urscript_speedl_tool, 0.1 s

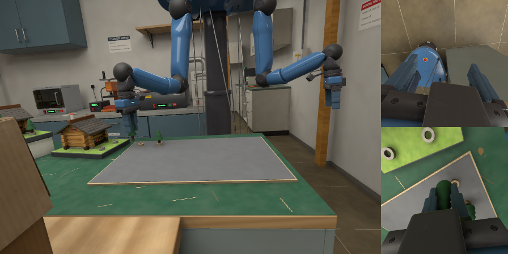R -257 182 808, 0 100 0, 44 0 90, 24. L 623 161 902, 6 100 -6, -36 -4 -93, 94. Base. Camera 271, -2 23 97, 100 7 0

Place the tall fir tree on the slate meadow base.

speedl(in_tool([0.144, -0.174, -0.016, 0.00, 0.00, 0.00]), a=5) # right
rq_move(255) # right
speedl(in_tool([0.000, 0.000, 0.000, 0.00, 0.00, 0.00]), a=5) # left
rq_move(0) # left
set_base([0.000, 0.000, 0.00])
